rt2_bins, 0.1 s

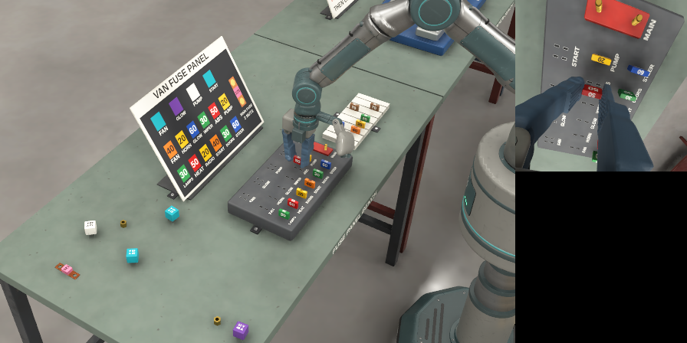R 622 57 81, 0 0 -100, -95 30 0, 27. Base. Camera 385 1492 1346, 18 -72 -67, -97 -25 0

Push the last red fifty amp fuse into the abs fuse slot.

0 128 128 126 128 128 128 255 128 128 128
